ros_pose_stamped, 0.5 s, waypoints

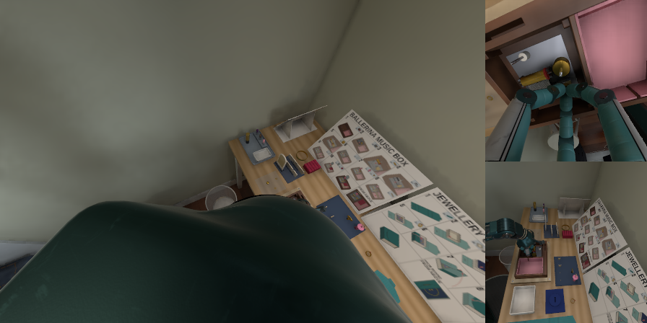R 312 -112 830, 0 0 -100, -100 -4 0, 3, tips 0 -10 152, 8 4 151, -9 5 152. Base. Camera 87 30 1607, 43 22 -88, 45 -89 0
pose: {position: {x: 0.3121, y: -0.1119, z: 0.8300}, orientation: {x: -0.721, y: 0.693, z: 0.002, w: 0.001}}
gripper: {position: 0.0029}
thumb: {thumb_x: 0.0000, thumb_y: -0.0100, thumb_z: 0.1525}
index: {index_x: 0.0075, index_y: 0.0044, index_z: 0.1511}
middle: {middle_x: -0.0090, middle_y: 0.0052, middle_z: 0.1523}
base: {forward: 0.0000, left: 0.0000, turn_left: 0.000}

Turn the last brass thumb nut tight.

pose: {position: {x: 0.3117, y: -0.1102, z: 0.8321}, orientation: {x: -0.864, y: 0.503, z: 0.002, w: 0.003}}
gripper: {position: 0.0041}
thumb: {thumb_x: 0.0000, thumb_y: -0.0099, thumb_z: 0.1525}
index: {index_x: 0.0106, index_y: 0.0054, index_z: 0.1543}
middle: {middle_x: -0.0092, middle_y: 0.0053, middle_z: 0.1520}
base: {forward: 0.0000, left: 0.0000, turn_left: -0.001}
